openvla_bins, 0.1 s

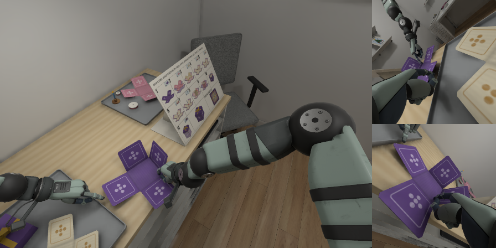R -56 206 630, 0 69 72, -66 -54 52, 0, tips 28 66 79, 24 92 102, 5 34 54, -8 31 49. L -330 249 581, 11 62 78, -95 29 -10, 0, tips 28 -65 79, 25 -93 102, 5 -33 54, -8 -31 50. Base. Camera 611, 0 -70 -72

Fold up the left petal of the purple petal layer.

128 130 130 128 128 128 0 128 128 128 128 128 128 128 128 128 128 128 128 128 130 130 128 128 128 0 128 128 128 128 128 128 128 128 128 128 128 128 128 128 128
